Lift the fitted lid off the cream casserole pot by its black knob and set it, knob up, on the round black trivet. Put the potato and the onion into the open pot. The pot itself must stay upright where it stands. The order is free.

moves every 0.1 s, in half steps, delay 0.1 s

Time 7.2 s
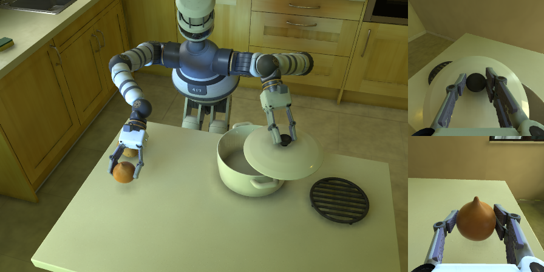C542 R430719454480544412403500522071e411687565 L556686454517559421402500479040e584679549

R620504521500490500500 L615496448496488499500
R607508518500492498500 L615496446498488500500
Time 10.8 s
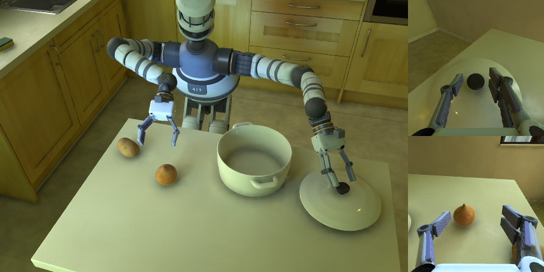C542 R450707479486545412401501516110e408671574 L595709436527557423405500468054e587692546

R384462547508502500500e415490572 L429430557504510501500
R384462547508504500500e421496575 L405454554506514501500
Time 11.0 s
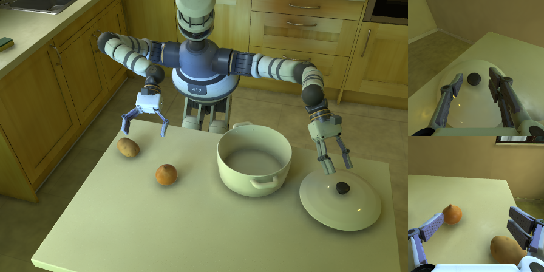C542 R438703484486547413401501517120e399670581 L591701442525558422405500469054e590690549

R382460549506504499500e429500575 L388476548508516502500
R384464547506504499500e435506576 L383496543510518502500
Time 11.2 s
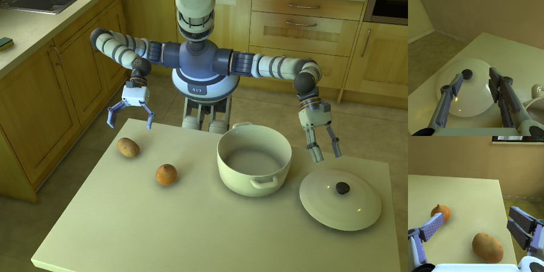C542 R426699489485549414402500517120e390669589 L582695448521559422403500474054e591688551

R384464547506504499500e444512574 L379500540510520502500
R384462547506504499500e447524567 L377502540510520502500
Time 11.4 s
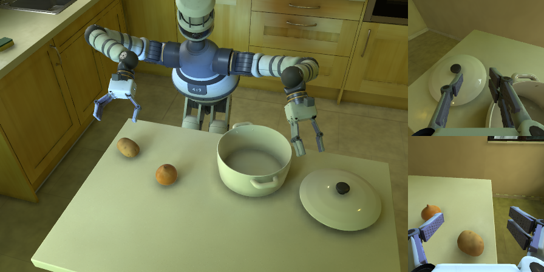C542 R414695494484550415402500518120e383670597 L570694452516561422402500480054e590686551

R384464547506504499500e451534559 L377502540510520502500
R386462548506504499500e460530555 L375502541510522502500
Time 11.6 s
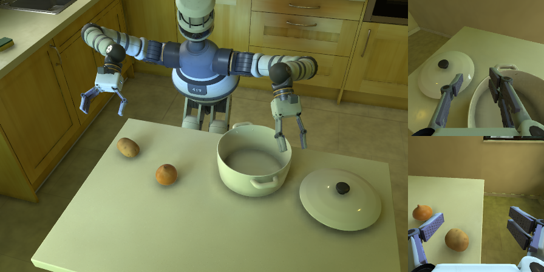C542 R400690500484552416402501519120e375674607 L554694458509564423401501488054e587683550

R393468545e469524549 L377506542510522502500
R408472538504504501500e477526534 L379508542510520500500
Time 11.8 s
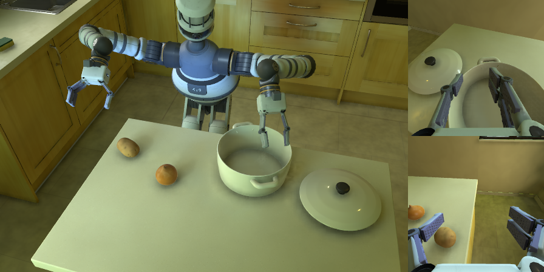C542 R391687504483554417402501520120e373675610 L545694461505565424400500494054e586682549

R424476529504504501500e483522521 L377508542510520500500
R447486520 L379512540510520500500
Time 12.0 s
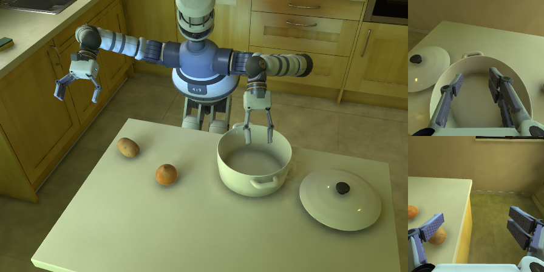C542 R381684508483554418402500521120e371678614 L532694465499567426400500501054e582680547

R464486515502502500500 L379510542510520502540e446480476
R482494508 L379514542510520500540e442486476
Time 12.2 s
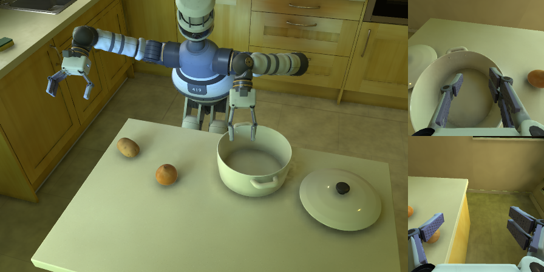C542 R375682510482556419402500521120e370680616 L520695469495570428400501508054e577677545

L379514542508522500540e437484477
L381514541508520500540e435484480
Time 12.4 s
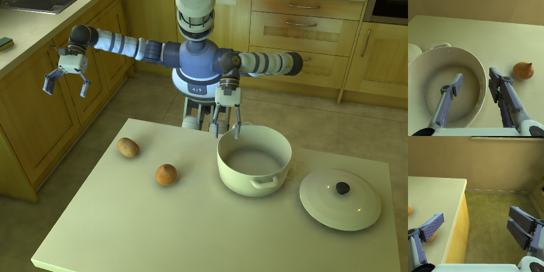C542 R373682511482556419402500522120e369680616 L504697475489572432401500517054e567674541

L381516542508520500540e428486481
L379518542508522500540e424488484
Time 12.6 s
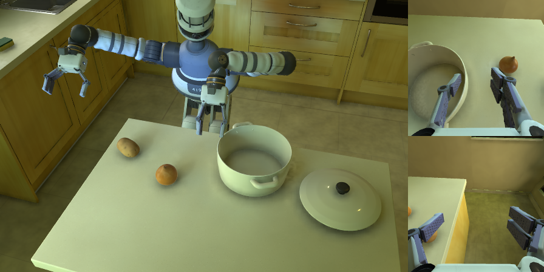C542 R373681511482556419402500522120e369680616 L495698478486574434402500521071e564673540

L381516541506520499528e421494486
L381518542506520499500
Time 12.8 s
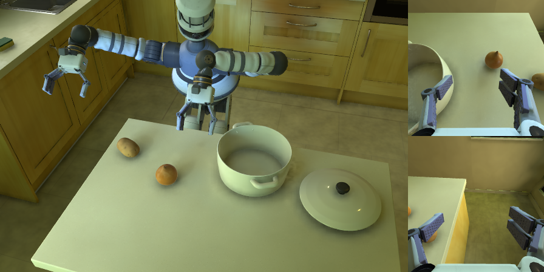C542 R373682511482556419402500522120e369680616 L479700484480576438405500530101e551672538

L383516541506520499500
L381518541509520498500
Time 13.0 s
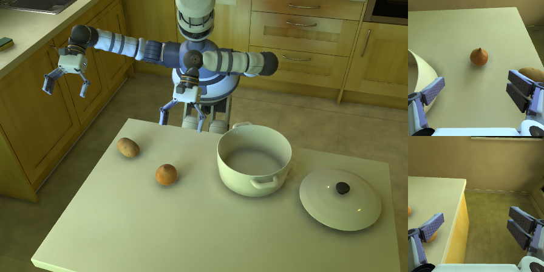C542 R373682511482556419402500522120e369680616 L467702488477578442407500537120e542671537

L384520539507520497500e406510501
L387520540506520499500e409516504
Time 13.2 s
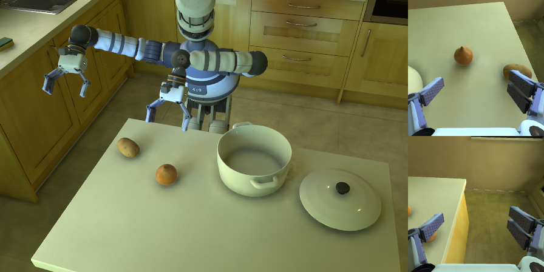C542 R373682511482556419402500522120e369680616 L454704492474580446410500543120e531671538

L392520537504520499500e412514512
L408516532504516499500e423510519
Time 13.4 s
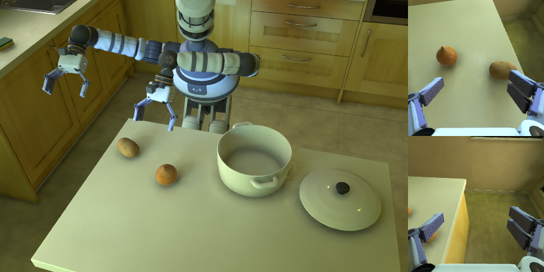C542 R373682511482556419402500522120e369680616 L446705496472581449412500548120e526672538

L425514525502512498500e433514517
L447506518502510500500
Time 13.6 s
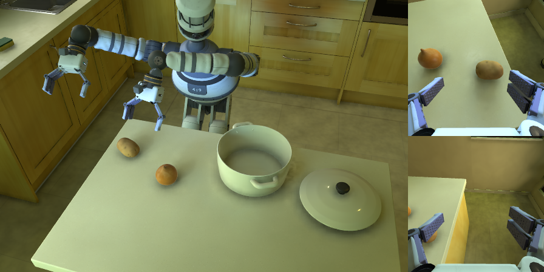C542 R373682511482556419402500522120e369680616 L434708500470583453416500554120e514674541

L467504511
L485504503
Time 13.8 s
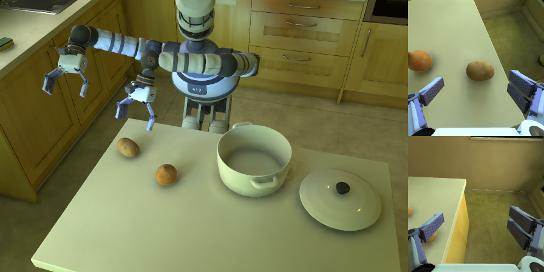C542 R373682511482556419402500522120e369680616 L430708501469583454417500556120e512675542

hold
L500500498
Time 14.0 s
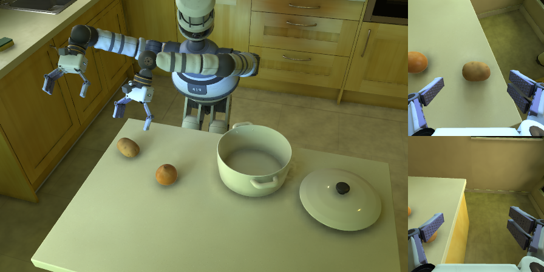C542 R373682511482556419402500522120e369680616 L428709502469583454417500556120e510675542

hold
hold
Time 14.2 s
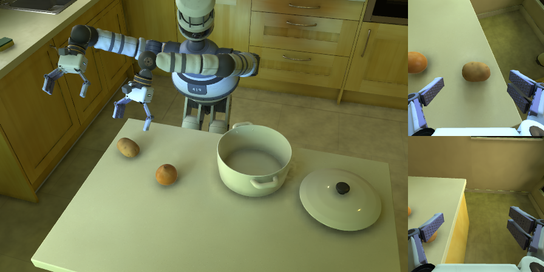C542 R373682511482556419402500522120e369680616 L428709502468583454417500556120e510675542

hold
hold
R500502500
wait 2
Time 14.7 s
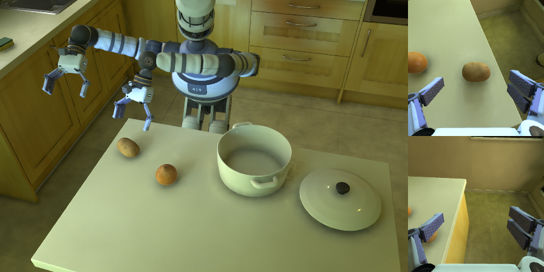C542 R373682511482556419402500522120e369680616 L428708502468583454417500556120e510675542

hold
L493516492500502500500
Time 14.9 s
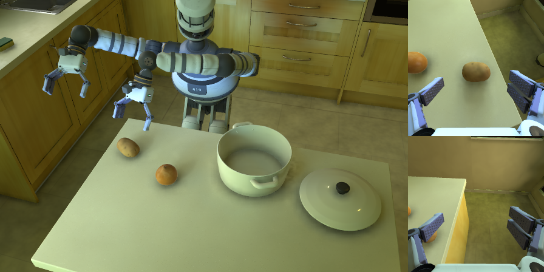C542 R373682511482556419402500522120e369680616 L428708502468583454417500556120e511675542

L489536485
L484556478500504500500
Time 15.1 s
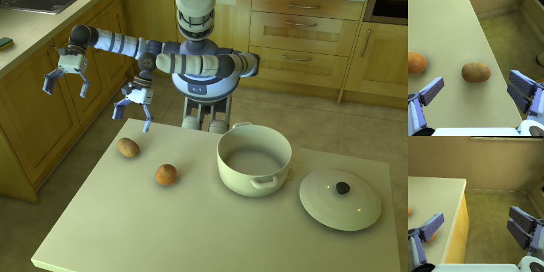C542 R373682511482556419402500522120e369680616 L426712500468583455418500557120e510677542

L481564474
L479568473500504500500e482542488
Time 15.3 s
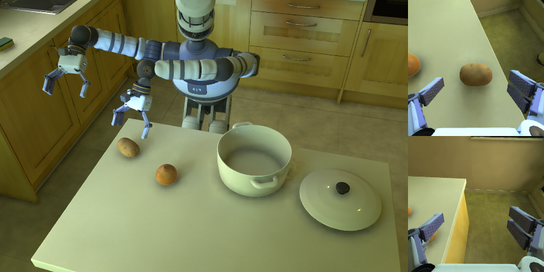C542 R373682511482556419402500522120e369680616 L425717498467583455419500558120e509679541

L481564476500504500460e479542492
L486550481500502500460e485534495
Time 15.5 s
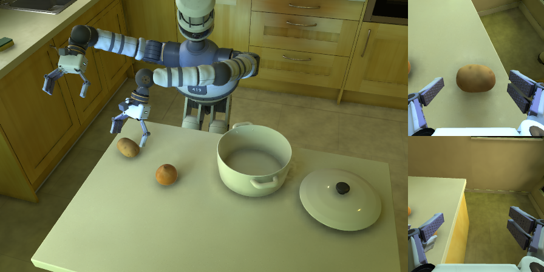C542 R373682511482556419402500522120e369680616 L423726495467583456419500559120e506685540

L490530488498502502460
L495514495
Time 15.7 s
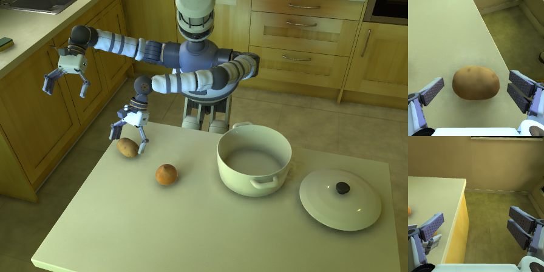C542 R373682511482556419402500522120e369680616 L421729494467583456420500560120e505687539

L498504498500500500500
L500502500500500500460
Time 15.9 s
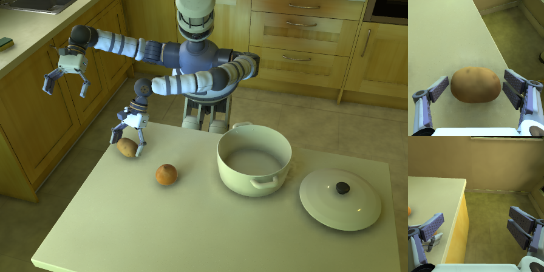C542 R373682511482556419402500522120e369680616 L421730493466583455420500560096e505688539

L500502502500500500460
L500502500500500500490
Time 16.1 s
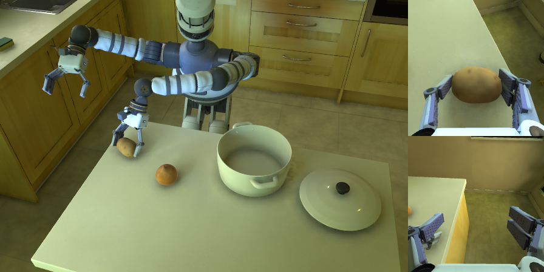C542 R373682511482556419402500522120e369680616 L421730493466583455420500560090e505688539

L500502500500500498490
L500502500500500500490
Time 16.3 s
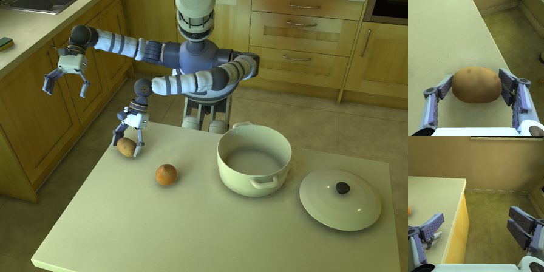C542 R373682511482556419402500522120e369680616 L421730493467583455420500560090e505688539

hold
hold
